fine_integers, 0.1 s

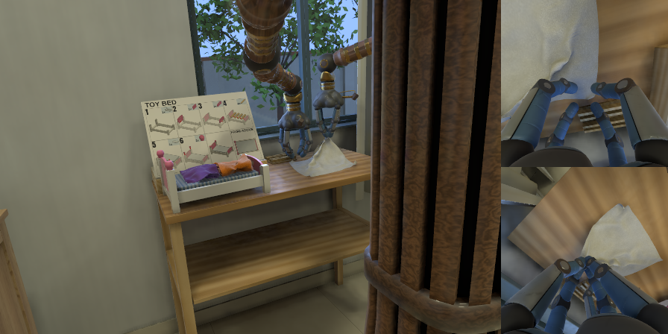R 771 -316 880, 0 0 -100, -11 99 0, 1, tips 0 -7 180, 10 1 183, 0 13 182, -12 -1 179. L 798 -166 809, 0 0 -100, -50 87 0, 42, tips 0 31 179, 31 0 179, 0 -31 179, -31 0 179. Base. Camera -446 514 1144, 90 -34 -26, -37 -92 -8
77107,-31594,88030,1704,-31360,59,71,0,-734,18024,950,141,18339,-34,1296,18193,-1233,-144,17925,79835,-16639,80945,8122,-30338,-52,4220,0,3054,17878,3135,-44,17896,-30,-3126,17880,-3066,25,17890,0,0,0

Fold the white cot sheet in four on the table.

77104,-31571,88035,1695,-31361,60,0,0,1643,16410,-2914,-31,15753,39,-2369,15612,1845,25,15840,79809,-16548,80940,8123,-30333,-54,4234,0,3051,17882,3204,-105,17865,-10,-3166,17821,-3054,36,17893,5,-2,-2
